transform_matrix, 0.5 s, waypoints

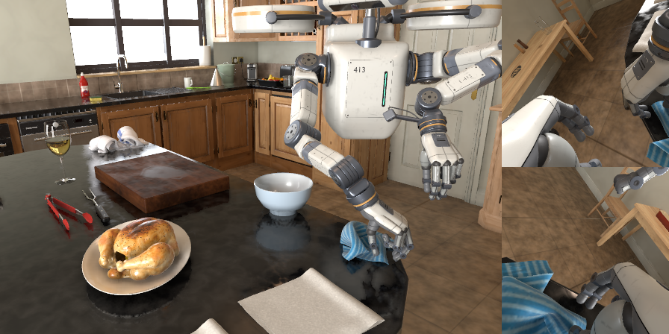R 517 -15 23, -2 -1 -100, 19 98 -2, 29, tips 15 25 124, 23 68 125, 6 69 125, -10 40 65, -21 40 59. L 448 96 153, 1 0 -100, -99 -11 -1, 29, tips 15 -25 124, 23 -69 125, 7 -69 125, -10 -40 66, -21 -39 60. Camera 1382 -249 511, -95 -9 -31, -9 100 -2
right matrix: -0.982 0.189 -0.016 0.517 0.189 0.982 -0.015 -0.015 0.013 -0.017 -1.000 0.023; gripper: 0.029; thumb: 0.015 0.025 0.124; index: 0.023 0.068 0.125; middle: 0.006 0.069 0.125; ring: -0.010 0.040 0.065; little: -0.021 0.040 0.059
left matrix: 0.115 -0.993 0.008 0.448 -0.993 -0.115 -0.004 0.096 0.005 -0.008 -1.000 0.153; gripper: 0.029; thumb: 0.015 -0.025 0.124; index: 0.023 -0.069 0.125; middle: 0.007 -0.069 0.125; ring: -0.010 -0.040 0.066; little: -0.021 -0.039 0.060

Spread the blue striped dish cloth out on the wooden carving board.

right matrix: -0.982 0.189 -0.012 0.517 0.189 0.982 -0.011 -0.014 0.010 -0.013 -1.000 0.008; gripper: 0.030; thumb: 0.015 0.026 0.125; index: 0.023 0.067 0.126; middle: 0.006 0.067 0.126; ring: -0.010 0.040 0.066; little: -0.021 0.040 0.060
left matrix: 0.115 -0.993 0.008 0.448 -0.993 -0.115 -0.004 0.096 0.005 -0.007 -1.000 0.153; gripper: 0.030; thumb: 0.015 -0.024 0.124
